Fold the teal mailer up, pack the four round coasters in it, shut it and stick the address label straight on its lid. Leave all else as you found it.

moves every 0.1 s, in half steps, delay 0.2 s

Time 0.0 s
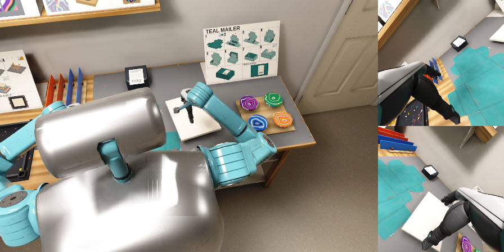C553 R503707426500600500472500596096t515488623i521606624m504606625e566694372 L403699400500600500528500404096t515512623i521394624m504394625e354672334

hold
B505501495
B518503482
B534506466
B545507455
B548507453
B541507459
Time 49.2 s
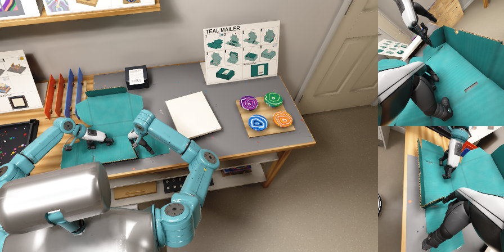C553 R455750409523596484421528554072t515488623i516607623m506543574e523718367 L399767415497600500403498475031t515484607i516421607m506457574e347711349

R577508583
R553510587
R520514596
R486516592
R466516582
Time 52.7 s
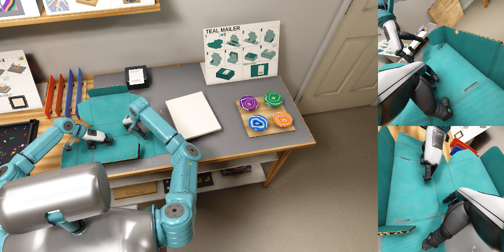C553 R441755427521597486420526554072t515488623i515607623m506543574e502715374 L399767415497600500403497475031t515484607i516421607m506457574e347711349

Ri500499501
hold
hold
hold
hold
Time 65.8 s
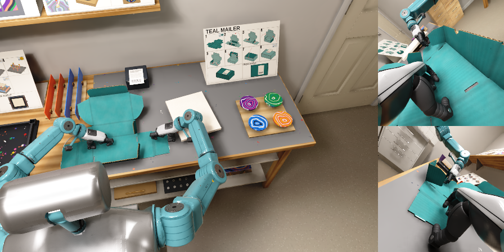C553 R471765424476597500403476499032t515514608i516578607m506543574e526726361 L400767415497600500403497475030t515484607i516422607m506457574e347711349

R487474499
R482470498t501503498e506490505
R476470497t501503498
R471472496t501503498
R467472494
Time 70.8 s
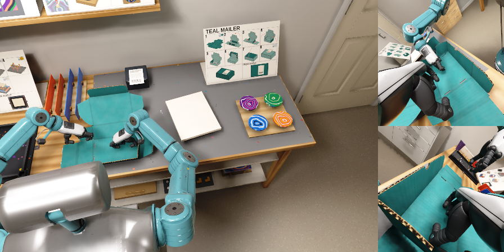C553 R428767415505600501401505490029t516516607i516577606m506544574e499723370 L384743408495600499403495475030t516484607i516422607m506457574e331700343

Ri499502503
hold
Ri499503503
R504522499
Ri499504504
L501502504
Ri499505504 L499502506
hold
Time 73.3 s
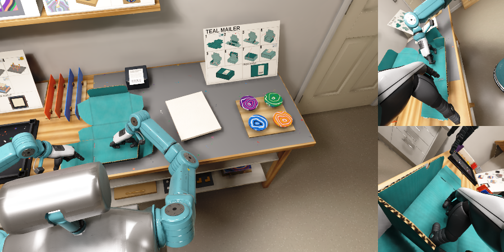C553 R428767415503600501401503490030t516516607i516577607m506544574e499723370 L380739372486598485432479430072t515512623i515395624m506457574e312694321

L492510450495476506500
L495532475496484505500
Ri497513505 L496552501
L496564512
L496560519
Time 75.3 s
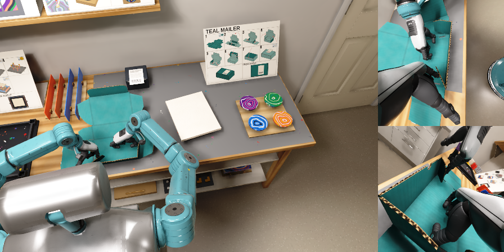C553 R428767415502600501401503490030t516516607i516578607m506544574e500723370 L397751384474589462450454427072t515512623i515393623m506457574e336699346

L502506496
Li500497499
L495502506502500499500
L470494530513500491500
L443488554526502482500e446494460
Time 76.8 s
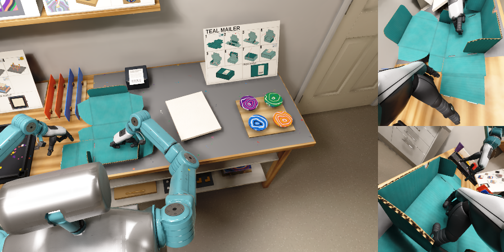C553 R428767415502600501401503490030t516516607i516579607m506544574e500723370 L356753415486597478445474421072t515512623i516395624m506457574e328699340

L546512553
L565504528e541494525
L552488498e502490503
L530474477e471488486
L518470463
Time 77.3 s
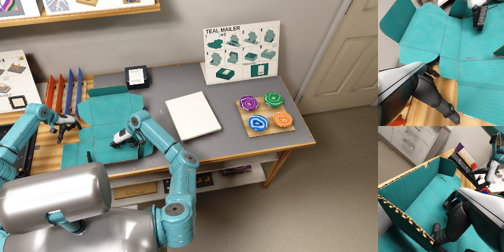C553 R429767415502600501401502490030t516516607i516579607m506544574e500723370 L367755426485597478445474421072t515512623i515395623m506457574e341698350

Ri497514505 L524472457
L536478461
L544486469
L551496479
L557506487
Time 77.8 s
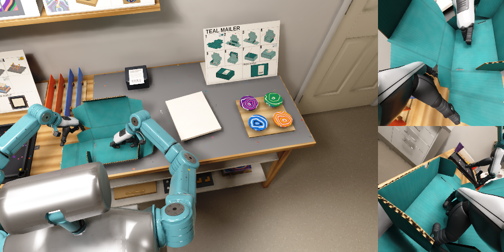C553 R428767415502600501401503490030t516516607i516578607m506544574e500724370 L374748416485597479446474420072t515512623i514395623m506457574e333696345

L557518497i503498499
L553528507i505495499
L542530515i504496499
L529528517i502499500
L516522516i501502500
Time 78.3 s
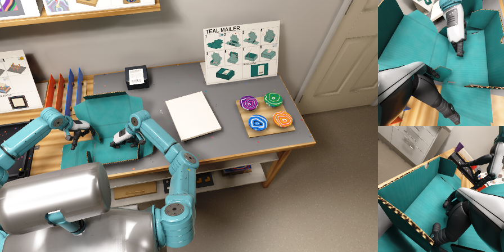C553 R428767415502600501401502490030t516516607i516579607m506544574e500724370 L387751415485597479446474420071t515512623i516396624m506457574e339699348

L507516514i501503501
L501510509i500504501
Li500504501
Li499504501
Li499504501
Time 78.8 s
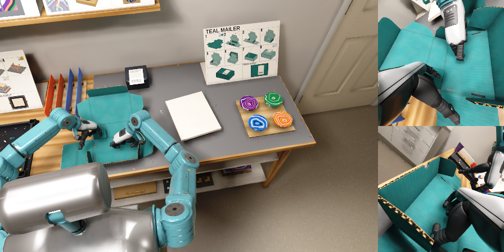C553 R428767415502600501401503490030t516516607i516578607m506544574e500724370 L390754417485597479445474420069t515512623i517401625m506457574e342700350

Li499503501
Li499503501
hold
L498506504i499501500
hold
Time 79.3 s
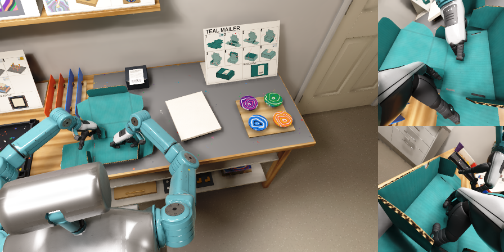C553 R428767415502600501401502490030t516516607i516578607m506544574e500724370 L390754417485597479445474420065t515511623i516406626m506457574e342700350

Li499499500
Li499498499
Li499497499
Li500497499
Li500496500
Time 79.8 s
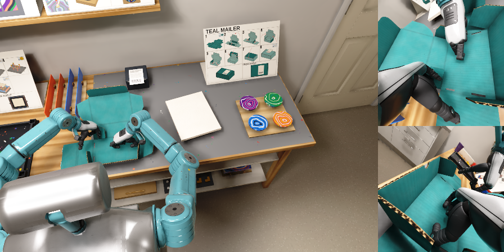C553 R428767415502600501401502490030t516516607i516578607m506544574e500724370 L390755417485597479445474420065t515512623i515408626m506457574e342700350

hold
hold
hold
Li501498499
Li501497499
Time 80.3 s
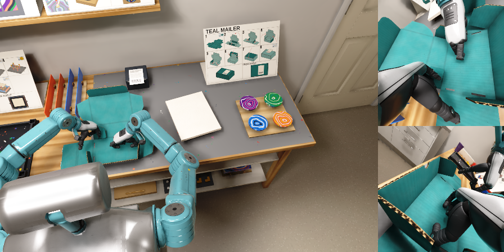C553 R428767415502600501401503490030t516516607i516578607m506544574e500724370 L390755417485597479445474420066t515512623i515405626m506457574e342700350

Li501496499
hold
hold
hold
hold
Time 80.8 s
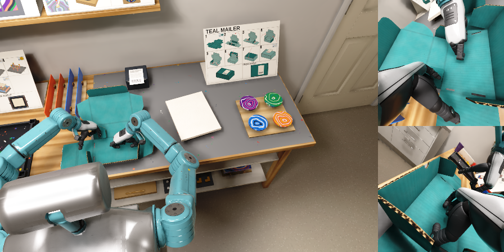C553 R428767415502600501401503490030t516516607i516578607m506544574e500724370 L390755417485597479445474420067t515512623i516403626m506457574e342700350

Li499499499
hold
Li499499500
Li500499500
Li500501500
Li500501500
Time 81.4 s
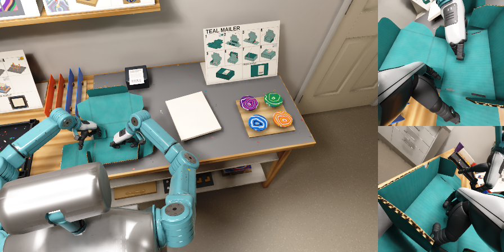C553 R428767415502600501401503490030t516516607i516578607m506544574e500724370 L390755417485597479445474420067t515512623i515403626m506457574e342700350

hold
Li500501500
hold
Li500501500
Li500500501
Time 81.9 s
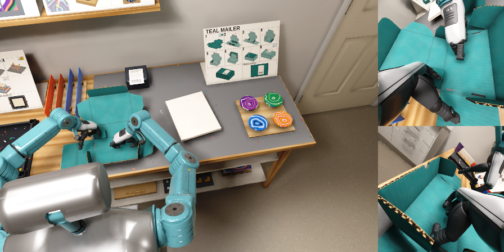C553 R428767415502600501401502490030t516516607i516578607m506544574e500724370 L390755417485597479445474420066t515512623i516406626m506457574e342700350

Li500501501
hold
hold
Li500499500
Li500498499
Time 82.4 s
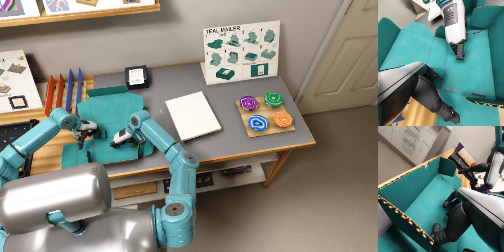C553 R428767415502600501401502490030t516516607i516578607m506544574e500724370 L390755417485597479445474420065t515512623i515407627m506457574e342700350

Li500497499
Li500497499
Li500497499
hold
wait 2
Li500498500
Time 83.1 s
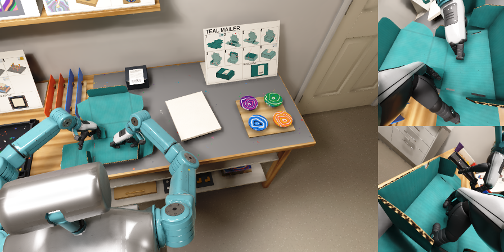C553 R428767415502600501401503490030t516516607i516578607m506544574e500724370 L390755417485597479445474420066t515512623i516405626m506457574e342700350

Li500499500
hold
Li501500500
hold
Li501500500
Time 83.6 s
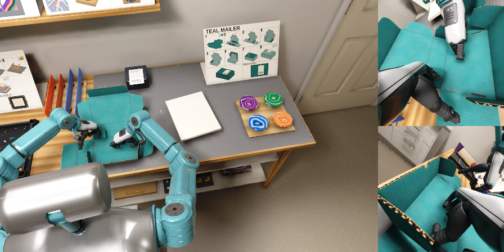C553 R428767415502600501401502490030t516516607i516578607m506544574e500724370 L390755417485597479445474420066t515512623i516405626m506457574e342700350

hold
Li500501500
Li499501501
hold
hold
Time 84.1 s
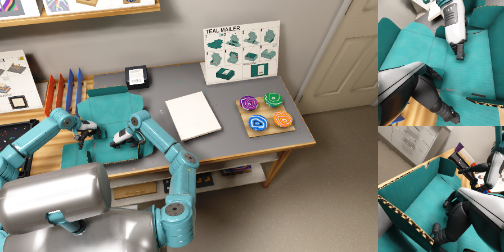C553 R428767415502600501401502490030t516516607i516578607m506544574e500724370 L390755417485597479445474420065t515512623i516407627m506457574e342700350

hold
Li500499499
Li500497499
L488492496t500489502i500502500
L470474489t500485501i499505496
L450464488t500484497i499508492e459476480
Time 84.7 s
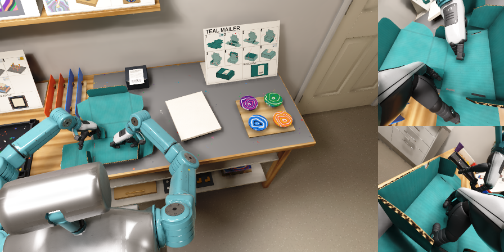C553 R428767415502600501401502490030t516516607i516579607m506544574e500724370 L389754417485597479445474420063t515510623i516407626m506457574e341700350

L438470492t500488492i500508488e460478477
L438482494502506496500t500488484i501508484e459490472
L443494491505516489500i500503492
L453500489509524484500i500502494
L466504487510530483500t500498499i500501500
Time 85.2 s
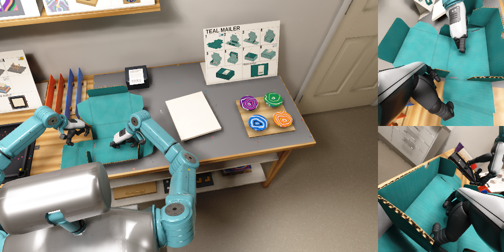C553 R428767415502600501401502490030t516516607i516579607m506544574e500724370 L375747413487598482440478423033t516486611i516421610m506457574e330697343

L480504485514534481500t500495500i501506499m500500498
L486506483512534479500t500499499i500500499m500499500
L488508482512534479500m500500501
L489510484512534479500m500500501
L487510485512534479500
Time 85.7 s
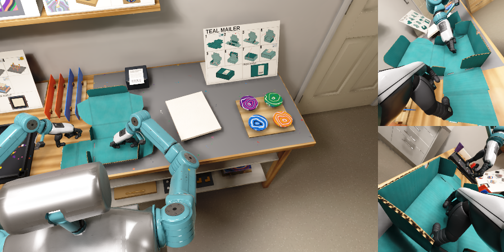C553 R428767415502600501401502490030t516516607i516579607m506544574e500724370 L370748409501600495418498443029t516484608i516423608m506456574e323702334

L487512485512534479500
L483518483512534479500
L478526482512534482500
L471538483510528486500
L465550488506518491500
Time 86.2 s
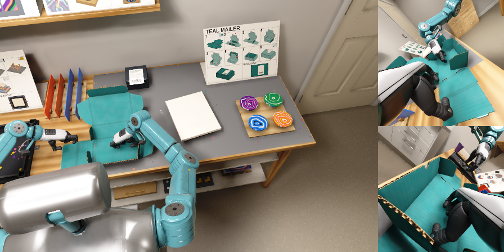C553 R428767415502600501401502490030t516516607i516579607m506544574e500724370 L367751404519598504406519471031t516484607i516422608m506456574e322709329

L467554494
L477552499499502498500
L491544501e507508503
L499534503500500500500e507506503
L501522504
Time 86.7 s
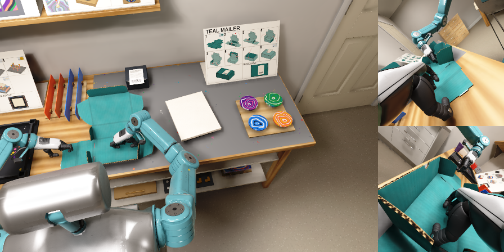C553 R428767415502600501401502490030t516516607i516579607m506544574e500724370 L361762402524597505405525479031t516484607i516422608m506456574e324714329

L501512502
hold
hold
Lt501500500
hold
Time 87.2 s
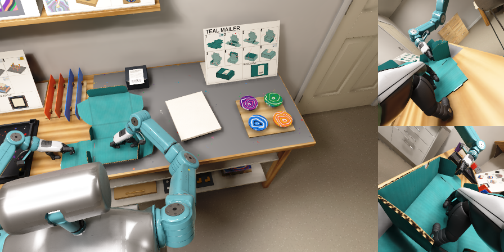C553 R428767415502600501401502490030t516516607i516579607m506544574e500723370 L361765402524597506405524479031t515484607i516422608m506456574e324714329

L505506504
L513506505
L516506506
L513506505
L509506503
L509504503t500499499
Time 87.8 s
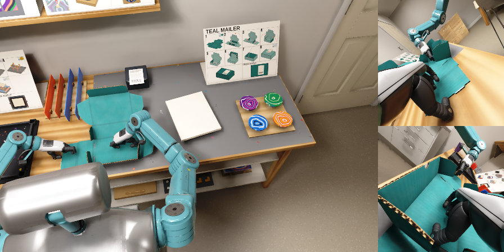C553 R428767415502600501401503490030t516516607i516578607m506544574e500723370 L363765403523597506405524479032t516485607i516422608m506456574e325714329

L508502502
L508496502
L509490503t500498499
L509484503
L512478504t500497499
L515474504
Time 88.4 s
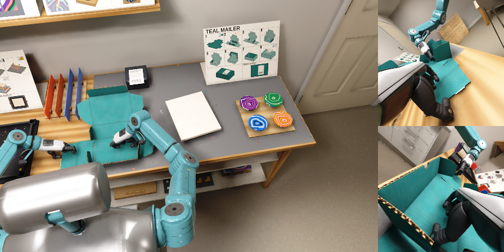C553 R428767415502600501401503490030t516516607i516578607m506544574e500723370 L363763403523597506405524479032t516486608i516422608m506456574e324714329

L521472505
L526470506t500496498
L531472506
L535474508
Ri497515504 L537480508t500496498
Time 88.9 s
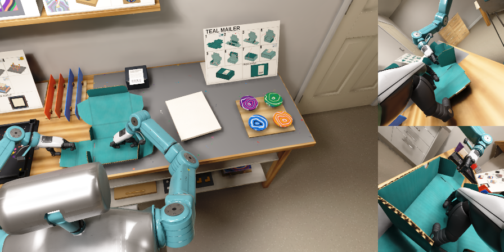C553 R428767415503600501401503490030t516516607i516578607m506544574e500723370 L366755403523597506405524479032t516485607i516422608m506456574e323711330

L540488509
L540498509e508496512
L543506509t499500500
L548514510t499502501
L546524510t499503501
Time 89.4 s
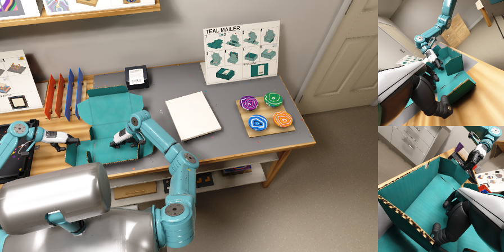C553 R429767415503600501401503490031t516516607i516579607m506544574e500723370 L375750405523597506405524479026t516480605i516422608m506456574e324709332

L523538506t500505501
L498550501t500507502
Ri498513505 L483554500t500507501
L483548500
L490534500
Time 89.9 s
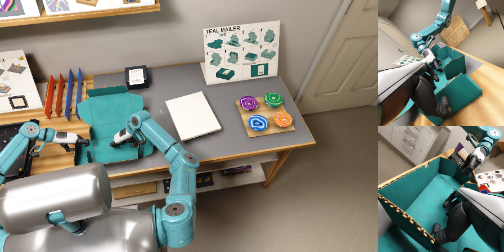C553 R428767415502600501401502490031t516516607i516579607m506544574e500723370 L380756406523597505405524479031t516484607i516421608m506456574e327713333

L499510503
Ri497513505 L506484505t500500499
L513466505
L522454507t500499499
Ri497512505 L527450508t500499499
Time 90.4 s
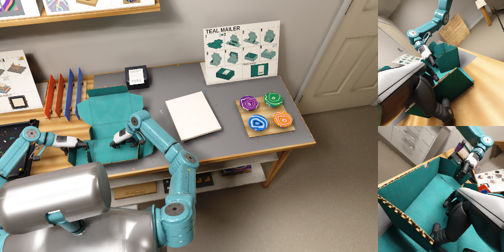C553 R428767415502600501401502490031t516516607i516579607m506544574e500723370 L379759405524597505405524479033t516487608i516421608m506456574e328714333

L538448510498500504500t500498499e504470519
L550448512497500507500t500497499
L555452513498500508500
L557462512497500509500t500497499
L561474514496500515500t500498499
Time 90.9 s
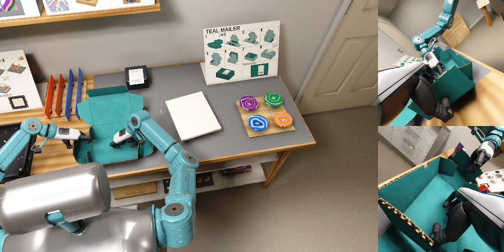C553 R428767415502600501401502490030t516516607i516579607m506544574e500723370 L389744407519598504404520479032t516485607i516421608m506456575e329707338

L561486514495500518500
L538494510496500512500
Lt499498499
L498504504500500500500t499499499
hold
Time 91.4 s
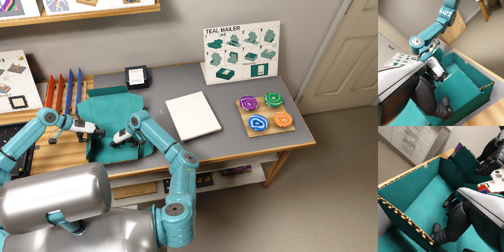C553 R428767415502600501401502490030t516516607i516579607m506544574e500723370 L400740409508600501403508479030t516483607i516421608m506456574e337702346

hold
Lt500501500
L498498501
L496468501t500502500
L488436501500498500500
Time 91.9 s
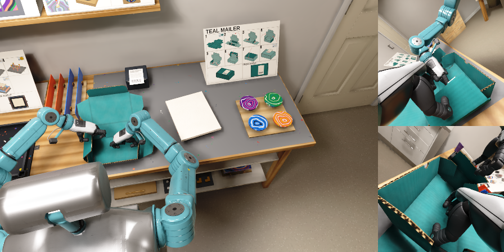C553 R428767415502600501401502490030t516516607i516579607m506544574e500723370 L400740409509600502403509479029t515483607i516421608m506456574e336702346

L464432491499484496500e459466480
R500518500 L439450474497470492500
R501490502i498512505 L415474461496458488500t500501500
R502454503 L404490457495450486500
R505412507i499506501 L401496452495446486500
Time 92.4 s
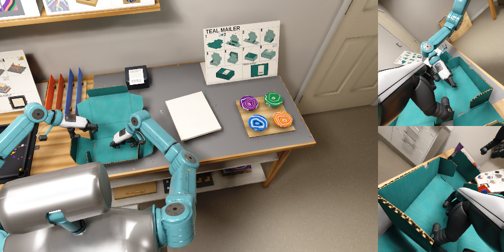C553 R428766415503600501401503490031t516516607i515580609m506544574e500723370 L391727405512599503407512465030t515484607i516421608m506456574e324697337

R507382510i501492497 L402494449495446486500
R508374512i502489496 L403496448495448486500e440478381
R508384512i502491496 L408498454496452488500
R505426507 L442498472497468492500
R504474502i500498499 L480500489
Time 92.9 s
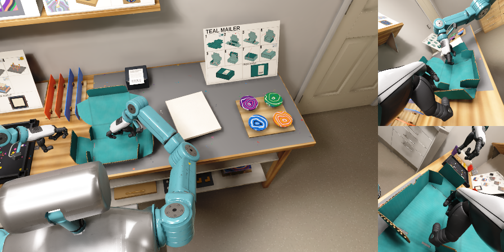C553 R430741417505600501401505490032t516516607i515581609m506544574e500710376 L366725393522597508436520425031t515484607i516421608m506456574e306693306

hold
hold
hold
hold
hold
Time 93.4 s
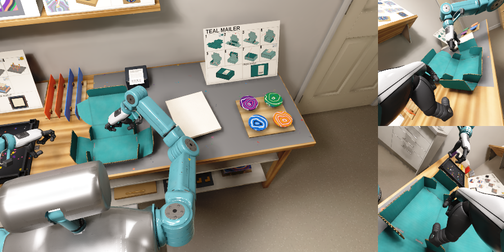C553 R431734418505600501401505490030t516516607i516578607m506544574e499708377 L361725390523597509444521420031t515484607i516421608m506456574e305693303

R499502498 L502500499
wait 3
Lt501500501i500499502
Lt502504508i499494510
Lt503513515i499484516
Lt499522515i500479513
Lt498522508
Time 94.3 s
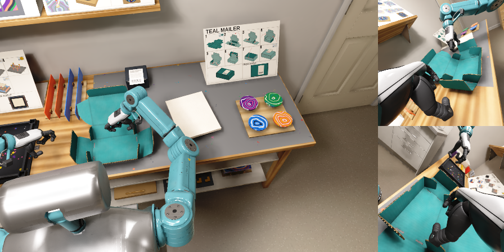C553 R430734417505600501401505490030t516516607i516578607m506544574e499709376 L361725390523597509444521420040t518489615i515413619m506456574e305693303

Lt499514501
Lt499507499i500496500
Li500496499
hold
Li500499500
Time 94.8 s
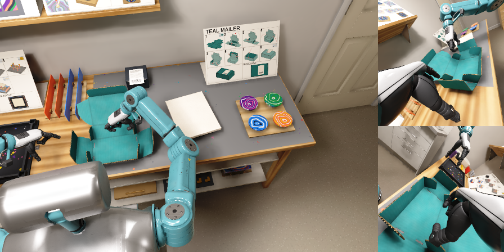C553 R430735417505600501401505490030t516516607i516578607m506544574e499709376 L361725390523597509444521420072t515512623i515395624m506456574e305693303

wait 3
Rt501499503i500502505
Rt502492511i499510513
Rt500483516i499520516
Rt500476512i500522510
Rt499480505i501512504
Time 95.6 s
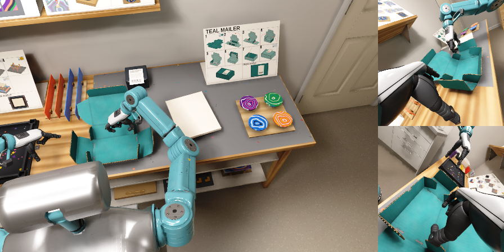C553 R430735417505600501401505490051t517504621i514595623m506544574e499709376 L361725390523597509444521420072t515512623i515394624m506456574e305693303

Rt500490501i501506500
Rt499496499
hold
Rt499504501i500498501 Lt500493502i500502501
R503498505502498506500t500510502i500492502 L505504497499496498500t500487502i500507502
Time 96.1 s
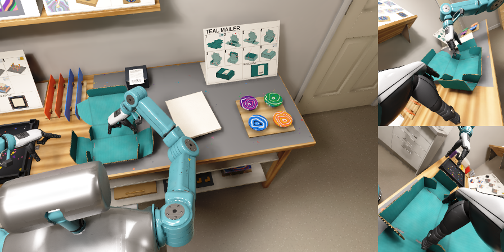C553 R430735417505600501401505490072t516488623i515605624m506544574e499709376 L361725390523597509444521420072t515512623i515394624m506456574e305693303

R507498510502494511500t500515501i500489501 L513506491499494496500t500486501i500511501
R511498512505494514500i500487501 L518508488499492496500t500495500i500512501
R511498512505494514500i500489500 L516508489498492497500t500498500i500504500
R510500510505494514500i500489500 L515508487498490497500
R509500513504494512500t500501498i500490500 L516508489498490497500t500491501i500507501m500500499
